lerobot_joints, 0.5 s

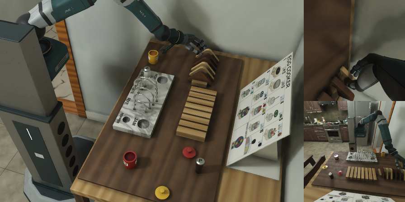R joints 56 60 84 -27 -73, 454 -634 56, -12 -84 -53, 99 -11 -6, 21, tips 15 29 124, 21 64 126, 4 65 125. Torso joints 715. Base. Camera -822 -804 1066, 64 22 -73, 32 -95 0
{"j1.pos": 56.0, "j2.pos": 60.3, "j3.pos": 84.2, "j4.pos": -27.3, "j5.pos": -72.7, "grip.pos": 21, "thumb_x.pos": 14.8, "thumb_y.pos": 28.9, "thumb_z.pos": 124.4, "index_x.pos": 21.1, "index_y.pos": 64.4, "index_z.pos": 126.0, "middle_x.pos": 4.1, "middle_y.pos": 64.5, "middle_z.pos": 125.4, "t1.pos": 714.7, "forward.pos": 0.0, "left.pos": 0.0, "turn_left.pos": 0.0}

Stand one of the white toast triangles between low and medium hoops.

{"j1.pos": 56.2, "j2.pos": 61.7, "j3.pos": 82.4, "j4.pos": -26.7, "j5.pos": -73.0, "grip.pos": 0, "thumb_x.pos": 15.7, "thumb_y.pos": 32.4, "thumb_z.pos": 124.6, "index_x.pos": 21.2, "index_y.pos": 56.6, "index_z.pos": 125.0, "middle_x.pos": 4.1, "middle_y.pos": 54.0, "middle_z.pos": 125.5, "t1.pos": 714.7, "forward.pos": 0.0, "left.pos": 0.0, "turn_left.pos": 0.0}
